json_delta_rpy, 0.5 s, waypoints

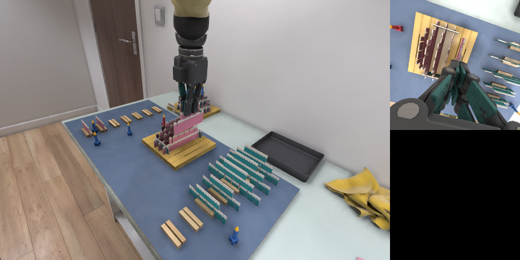R 740 -157 977, 3 -2 -100, -53 -85 0, 1. Camera 232 -288 1229, 83 18 -53, 25 -97 6

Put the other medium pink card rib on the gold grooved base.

{"arm": {"position": {"x": -0.6, "y": -1.4, "z": -66.7}, "rotation": {"roll": 0.2, "pitch": 0.0, "yaw": -0.2}, "grip": 0.00}}
